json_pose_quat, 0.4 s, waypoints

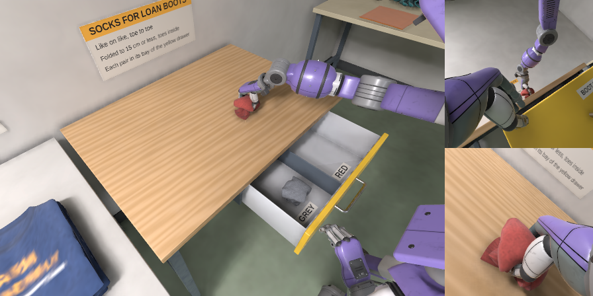R 743 -153 834, 2 0 -100, 99 15 2, 14, tips 15 27 123, 21 56 124, 4 57 124, -13 54 122. L 234 65 800, 72 -42 -55, -48 28 -83, 14, tips 15 -29 125, 21 -58 126, 4 -57 126, -12 -60 122. Base. Camera 246 455 1477, 48 -45 -75, -70 -71 -3
{"right": {"position": [0.743, -0.153, 0.834], "rotation": [0.005, 0.653, 0.757, 0.007], "gripper": 0.014, "thumb": [0.015, 0.027, 0.123], "index": [0.021, 0.056, 0.124], "middle": [0.004, 0.057, 0.124], "ring": [-0.013, 0.054, 0.122]}, "left": {"position": [0.234, 0.065, 0.800], "rotation": [0.237, -0.441, 0.763, -0.410], "gripper": 0.014, "thumb": [0.015, -0.029, 0.125], "index": [0.021, -0.058, 0.126], "middle": [0.004, -0.057, 0.126], "ring": [-0.012, -0.060, 0.122]}, "base": [0.000, 0.000, 0.000]}

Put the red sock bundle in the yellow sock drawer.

{"right": {"position": [0.743, -0.153, 0.880], "rotation": [0.006, 0.653, 0.757, 0.007], "gripper": 0.000, "thumb": [0.016, 0.039, 0.121], "index": [0.020, 0.050, 0.123], "middle": [0.004, 0.053, 0.123], "ring": [-0.013, 0.051, 0.121]}, "left": {"position": [0.229, 0.069, 0.722], "rotation": [0.233, -0.441, 0.765, -0.407], "gripper": 0.000, "thumb": [0.015, -0.038, 0.125], "index": [0.021, -0.050, 0.126], "middle": [0.004, -0.051, 0.126], "ring": [-0.012, -0.052, 0.122]}}
